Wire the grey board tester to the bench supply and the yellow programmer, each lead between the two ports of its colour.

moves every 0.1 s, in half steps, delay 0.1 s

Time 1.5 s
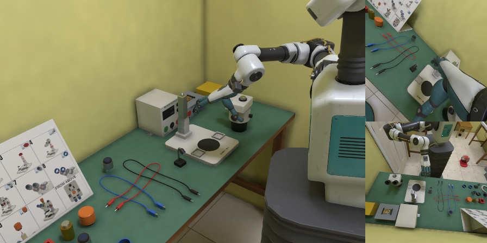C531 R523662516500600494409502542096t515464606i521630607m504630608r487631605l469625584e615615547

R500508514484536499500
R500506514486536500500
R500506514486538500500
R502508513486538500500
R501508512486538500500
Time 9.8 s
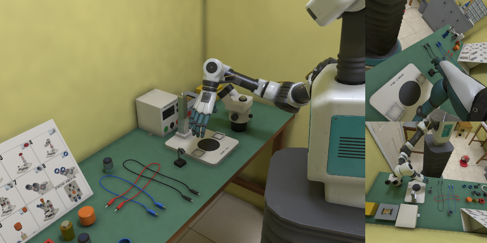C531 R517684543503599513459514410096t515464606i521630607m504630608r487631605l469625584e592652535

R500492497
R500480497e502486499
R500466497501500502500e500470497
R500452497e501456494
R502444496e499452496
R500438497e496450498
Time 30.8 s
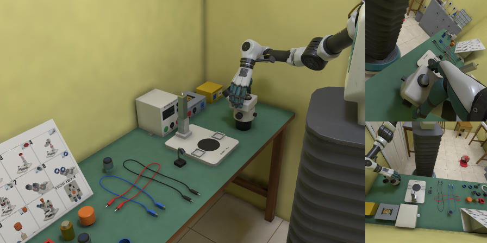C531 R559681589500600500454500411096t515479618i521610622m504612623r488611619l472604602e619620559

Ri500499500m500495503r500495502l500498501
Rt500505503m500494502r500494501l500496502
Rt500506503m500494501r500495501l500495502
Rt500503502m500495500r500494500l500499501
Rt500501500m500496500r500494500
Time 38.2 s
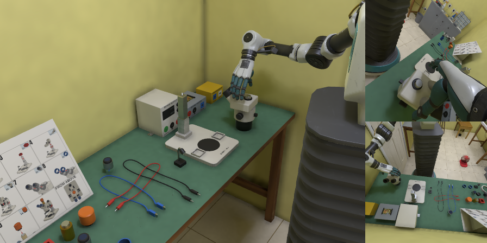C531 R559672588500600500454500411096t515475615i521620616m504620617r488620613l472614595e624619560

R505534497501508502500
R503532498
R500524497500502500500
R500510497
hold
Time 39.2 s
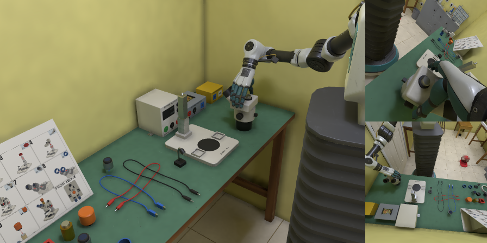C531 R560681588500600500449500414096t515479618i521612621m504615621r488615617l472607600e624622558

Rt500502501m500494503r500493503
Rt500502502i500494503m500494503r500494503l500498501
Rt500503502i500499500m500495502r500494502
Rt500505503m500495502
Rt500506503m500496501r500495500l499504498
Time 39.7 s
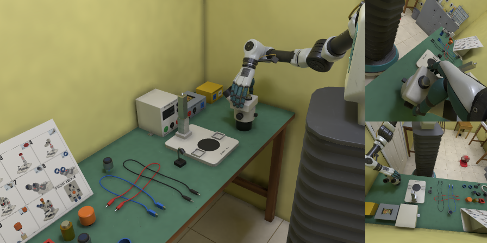C531 R560680588500600500449500414096t515482620i521608623m504607625r488606622l473602603e624622558

Rt500505503i500501500m500494501r500496500
Rt500501501i500501500m500495500r500496500
Rt500522505i500490503r500497501l500499501
Rt501546504i499477505m500490501r500495501l500497502
Rt502564498i499469504m500484501r500491501
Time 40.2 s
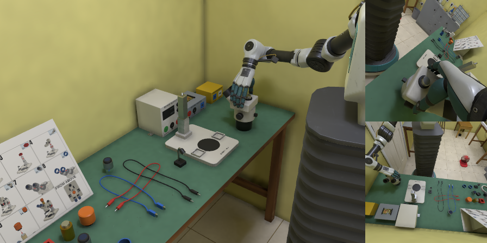C531 R560680588500600500449500414096t515486622i521607623m504604625r488603622l472605602e624622558

Rm500482501
Rt502559497i500469504m501481501r501489502l500498501
Rr501488502l500497501
Rl500498501
Rr500489502l500503498
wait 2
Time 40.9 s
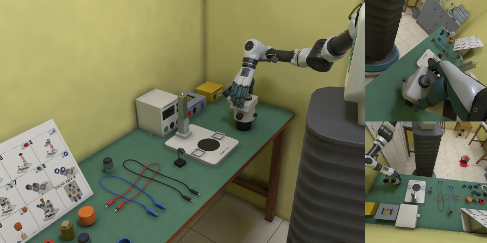C531 R560680588501600501449501414096t515488623i521606623m504604625r488604621l472602603e624621558

R501496494498500504500
R501494494
R501490494
R499486496
R499482496
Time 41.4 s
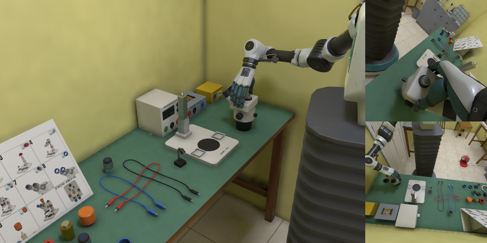C531 R560680588500600501449501414096t515488623i521606623m504604626r487604621l472604602e625622558

R499478496t501558497i499470504r501489502l500501500
R500476497
R500480497
Rt500558497i500473503m500481500l500498501
hold
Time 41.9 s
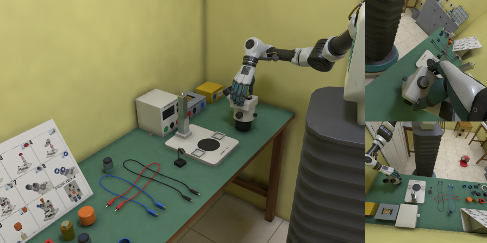C531 R560678588500600500449500414096t516489623i521603624m504603626r488602622l472605602e625621559

Rt505557490i499472502m500482498r500495500
R504510495t510556473i499454489m500465493r500497499l500501500
Ri499453488r500497499
R504518492499500498500t511542475i500463488m500475494r500496499l500499500
R502524489502500496500t503515492i501473489m501484496r500494499l500497502
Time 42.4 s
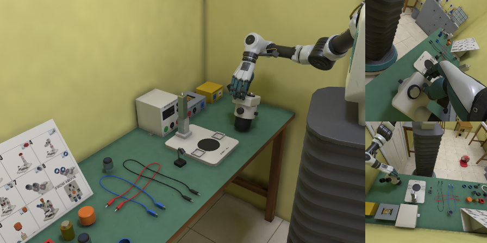C531 R559675587499600501450500414000t519561608i519564623m504562621r488590622l472603603e626621559

R495504486506500498500t501506500i500478492r500493499l500496502
R493494483509502499500t495468517i499506502m500508505r499499500l500498501
R496494483506500498500t495475516i499500502m499505506r499495500l500497501
Ri500499501r499495500l500499501
R500496497t499496502r500495500
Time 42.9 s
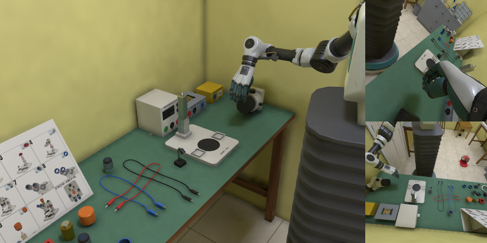C531 R559677585500600505449505414006t516541622i521565625m504560624r488584622l472598606e627623558

Rt500504500i500495500m500495500r500495500l500499501
Ri500496500m500495500r500495500
Ri500495500m500495500r500495500l500497501
Rt500503500i500495500m500496500r500495500l500496502
Rt500503500i500495500r500495500l500495502
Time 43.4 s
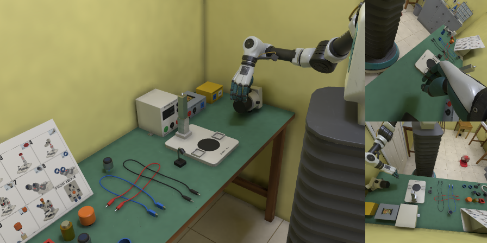C531 R559677585501600505450505414001t515541624i521559625m504553625r487575622l473595607e627623558

Ri500495500r500495500l500495501
Ri500495500r500495500
Rt502518492i499490496m501494497r500486500l500487500
Rt505537479i498481490m501489494r500482500l500477500
Rt506540475i498479488m501489493l500469500
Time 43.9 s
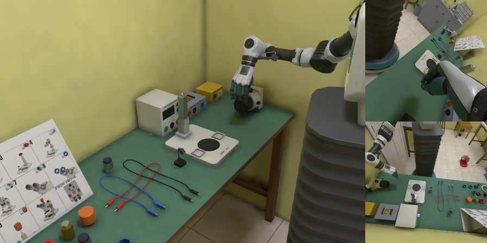C531 R559677585501600505450505414000t515545624i521553625m504550625r487561622l473580610e627623558

Rt505533479i498482491m501491495r500494500l500479500
Rt503513493i499497499m502490490r501494497l501489499
Rt500480505i499522504m503488475r503485483l506488492
Rt497452505i498542500m503492458r503483461l510481475
Rt497445503i496540498m501502461r502494454l506486460
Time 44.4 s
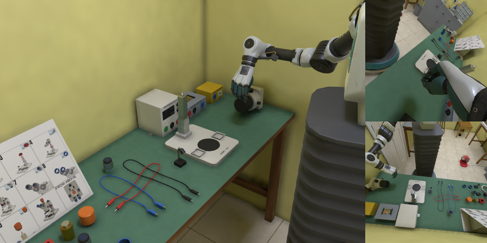C531 R559677585501600505450505414000t517544623i522568629m505538607r490539609l477547604e627623558

Rt497460499i496527495m500505478r499505467l501497462
Rt501477496i496514496r499506486l498504479
Rt501487497m500502498l499503493
Ri499502499r500500498l500501497
Rr500501499
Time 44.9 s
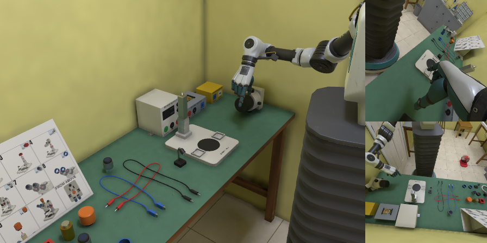C531 R559677585501600505450505414071t514489623i516606624m506543575r490540567l479539562e627623558

hold
Rt501501500i499500500
hold
hold
hold
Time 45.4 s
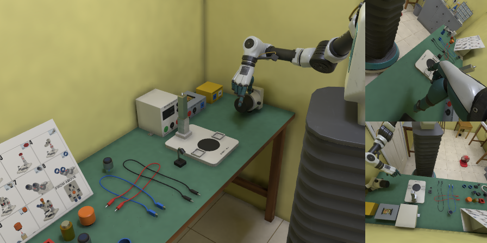C531 R559677585501600505450505414071t515488623i515606624m506544575r490540566l479540560e627623558

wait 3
R508498494500498497500t500510502i500490502
R519498492499498496500t500516500i500483499
R535500487498496494500t500516497i500485497
R548502485498492490500t500512491i500488489
R556502482496490488500t500505494i500495493
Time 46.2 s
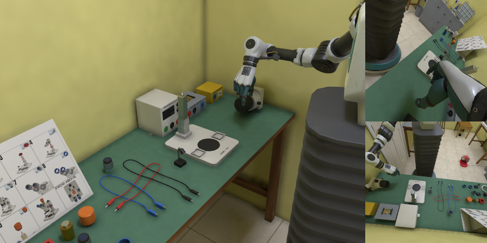C531 R563677584504600505452506412045t515505622i515587622m506544575r490540566l479540560e631623558

R553502482495492486500t500503494i500497494
R541500486498494490500t500503498i500499500m500500499
R525498490500496493500t500507498i501494500m500500497r500500498l500500498
R513498494499498496500t500501498i500500499m500499500r500499500l500499500
Rm500500501
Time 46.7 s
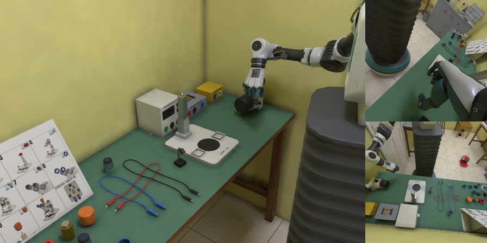C531 R574678581512599503458508410035t516512615i515581616m506544574r490541566l479540559e636623558

Rm500500501r500500501
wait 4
R499496498
hold
hold
hold
B500500502
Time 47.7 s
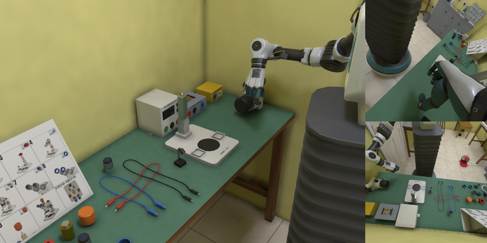C531 R574678581513599503458508410037t515511613i515582614m506544574r490540566l479539560e636623558

B502500509
B504500520
B506501531
B508501541
R496498498 B510501550
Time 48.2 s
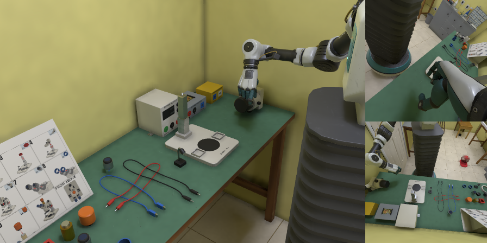C531 R564678578513599504464508407037t515511613i515582614m506544574r490540566l479539560e629623559

B511502558
B512502565
B514502571
B514502574
B515503578
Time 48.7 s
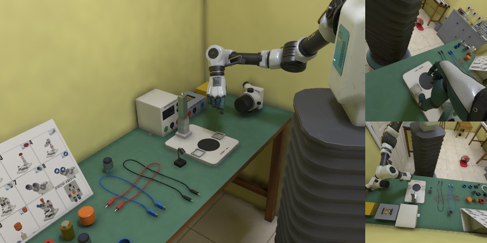C531 R529678563512599507487508401037t515511613i515582614m506544574r490540566l479539560e599623560

B515503580
B516503580
B515502579
B514502576
B513502572
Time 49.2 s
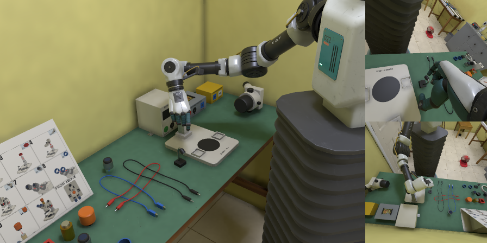C531 R489678529509599510520508402037t515511613i515582614m506544574r490540566l479539560e552623548

B513502565
B511502558
B510502551
B508501541
B506501532
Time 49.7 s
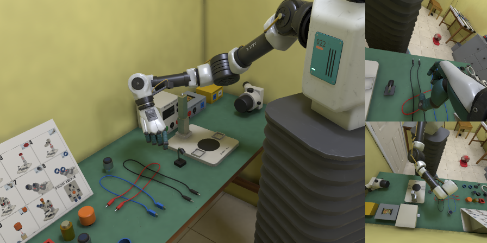C531 R471678503507599512539508408037t515511613i515582614m506544574r490540566l479539560e531623536

B504501522
B502500511
hold
hold
hold
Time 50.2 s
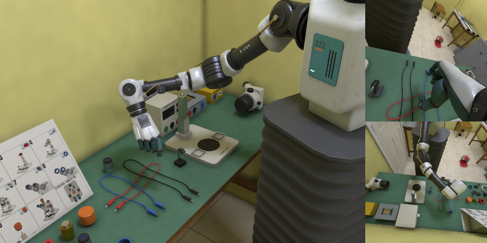C531 R467678496506599512544508410037t515511613i515582614m506544574r490540566l479539560e524623530

hold
R502498499
R508506504503498498500
R515516514505494494500
R526532526512486489500
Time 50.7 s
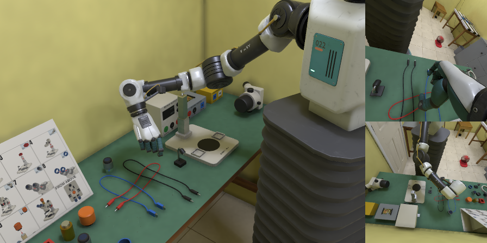C531 R468680497508599514545509411037t515511613i515582614m506544574r490540566l479539560e524623529

R536548538516480484500
R546560548519476482500
R551564552521474481500
R550560550521476481500
R547552545518478480500
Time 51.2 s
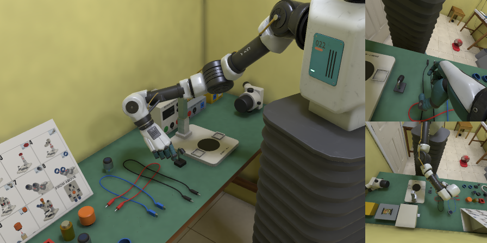C531 R478693509517594530562513422037t515511613i515582614m506544574r490540566l479539560e524625526

R536534533514484485500
R525520522510488490500
hold
R506500501
hold
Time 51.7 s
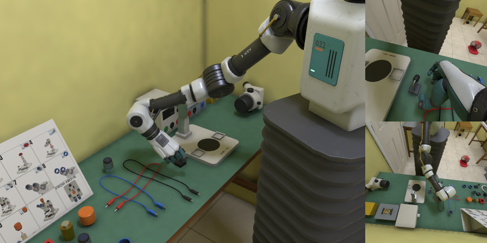C531 R485700516522589540571514431037t515511613i515582614m506544574r490540566l479539560e524628523

hold
R502506503
R504518509
R507532517
R509542520
R509542520
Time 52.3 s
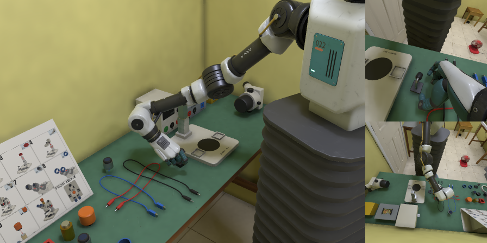C531 R485707519522589540571514431037t515511613i515582614m506544574r490540566l479539560e523628521

R509534516
R508524511
R507516507
R505508504
hold
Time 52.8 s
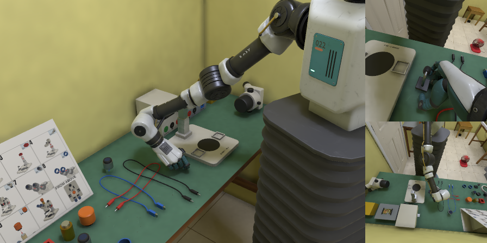C531 R487714522522589540571514431037t515511613i515582614m506544574r490540566l479539560e521627519

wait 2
Rt501505494i501495494
hold
Rt500504495i500496495
Rt500504498i500497498
Rt500505499i500496499
